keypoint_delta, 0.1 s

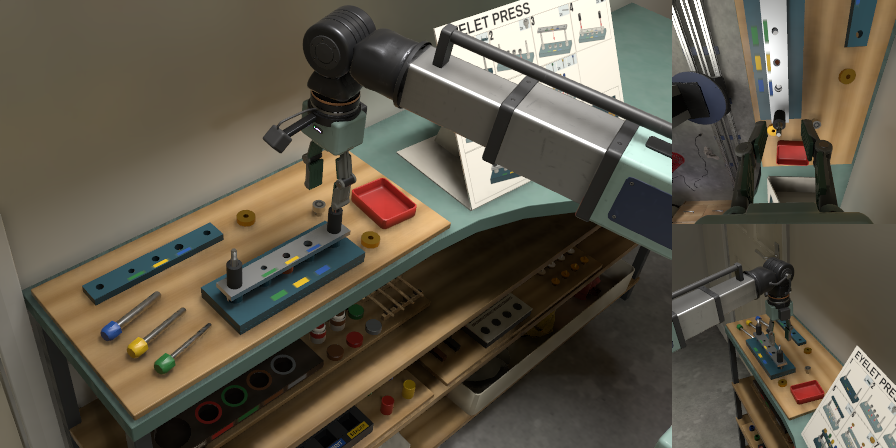R 35 699 871, -1 100 0, -67 -1 74, 44. Camera 842, 5 66 75, 100 -7 0

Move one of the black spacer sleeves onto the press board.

R513513502502499501502499501
